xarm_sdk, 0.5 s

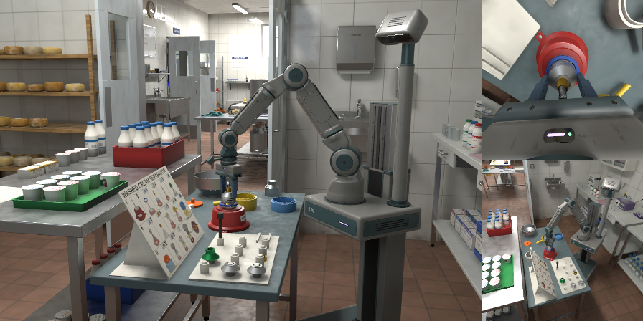R 463 -226 136, -1 -1 -100, 25 -97 0, 57. Base. Camera 1249 1441 609, -44 -88 -18, -89 45 0
arm.set_servo_cartesian([463.1, -225.7, 136.3, 179.8, 0.5, 14.6])
arm.set_gripper_position(439)
base.move(0.0, 0.0, 0.0)

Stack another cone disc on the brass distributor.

arm.set_servo_cartesian([463.1, -225.7, 136.0, 179.8, 0.5, 14.6])
arm.set_gripper_position(571)
base.move(-0.1, 0.0, 0.0)
